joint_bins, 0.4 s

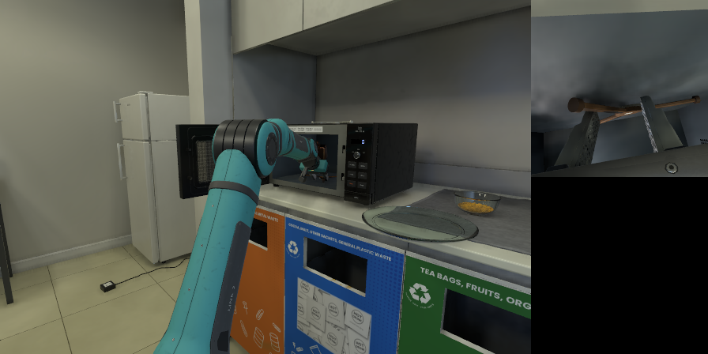R joints 2 28 72 -17 29 21, 1102 -67 960, 78 -17 -60, 21 98 0, 46. Base. Camera -183 -248 1187, 93 32 -17, 33 -95 -1

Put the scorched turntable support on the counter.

128 128 128 128 128 129 107 128 128 128
